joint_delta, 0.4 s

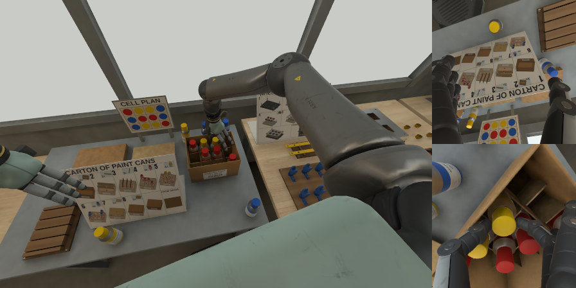R joints 92 17 -127 65 -60 15 -75, 628 -203 146, -1 -6 -100, -80 -59 5, 32, tips 0 -26 145, 23 88 140, 0 24 146, -23 78 145. L joints 135 60 -131 121 -80 19 24, 440 341 375, -1 0 -100, 50 86 -1, 126, tips 0 76 145, 23 -74 147, 0 -74 147, -23 -74 147. Torso joints 863. Base. Camera 126 -24 802, 57 -21 -79, -34 -94 0

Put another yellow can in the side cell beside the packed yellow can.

R499498499496500502499507t500495500i500502499m500503500r500503499 L500499500499500500499500i500499500r500499500 B500500500
